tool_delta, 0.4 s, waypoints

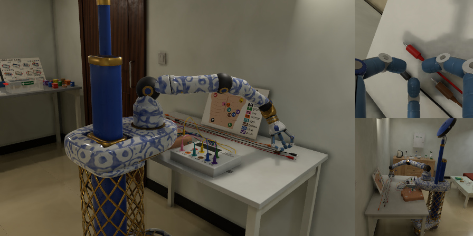R 569 571 1459, 41 82 -41, -58 58 57, 24, tips 0 -20 133, 18 10 133, -17 10 132. Base. Camera 614, 1 28 96, 100 -3 0

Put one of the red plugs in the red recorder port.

R502490541500500500501i500501500m500500500 B500500500
